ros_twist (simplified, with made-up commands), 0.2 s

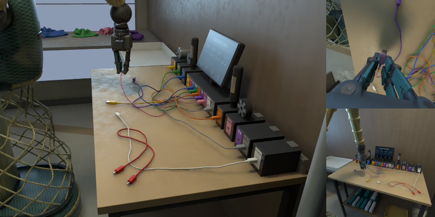R 564 -167 130, -1 0 -100, 97 -24 -1, 16. Base. Camera 564 -1401 523, 13 89 -43, 99 -13 2

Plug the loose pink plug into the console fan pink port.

twist: {linear: {x: -0.057, y: -0.209, z: 0.047}, angular: {x: 0.00, y: -0.02, z: -0.64}}
gripper: {position: 0.000}
cmd_vel: {linear: {x: 0.000, y: 0.000}, angular: {z: 0.00}}
